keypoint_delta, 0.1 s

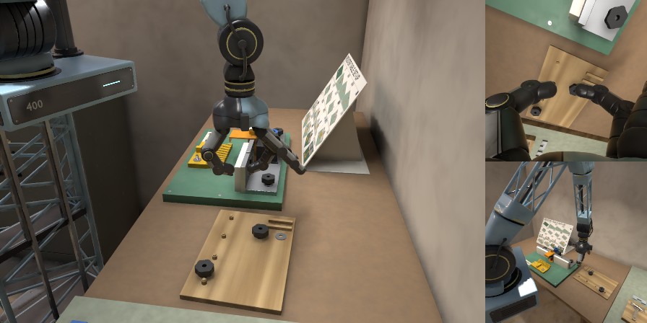R -7 386 742, 0 100 0, 99 0 16, 26, tips 0 -26 158, 30 125 157, 0 24 160, -30 125 157. Base. Camera 518, 0 44 90, 100 1 0

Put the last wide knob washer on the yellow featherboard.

R529507472505500513496500485t500501500i500499500m500500500r500500500 B500500500
